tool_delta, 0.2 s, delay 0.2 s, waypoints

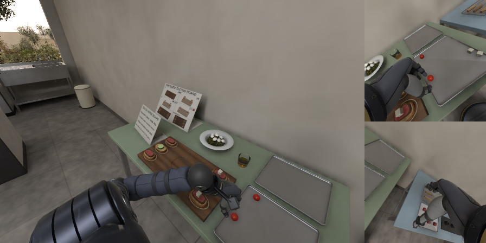R 514 307 -9, 0 100 0, 78 0 63, 96, tips 15 -12 123, 21 106 124, 4 106 125, -13 107 122, -28 104 102. L 173 528 278, 13 97 -20, -84 0 -54, 16, tips 15 -25 124, 15 -69 126, 7 -44 73, -10 -41 66, -21 -39 59. Base. Camera 620, 0 51 86, 100 0 0

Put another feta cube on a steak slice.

R499500500500500500500t500500500 L605466533498484509501t500500500i500500500m499500502l500500501 B500500500
